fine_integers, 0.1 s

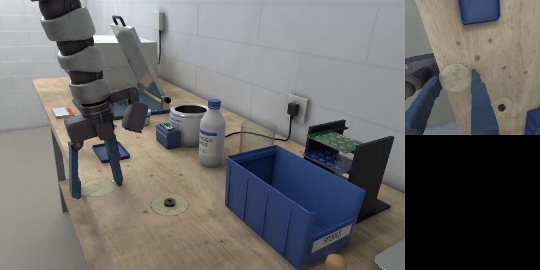R 507 168 12, 16 0 -99, 99 0 16, 85. Camera 321 -526 416, 50 79 -37, 85 -52 4
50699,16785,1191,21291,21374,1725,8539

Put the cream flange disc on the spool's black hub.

50996,16790,1812,21142,21418,1762,8279
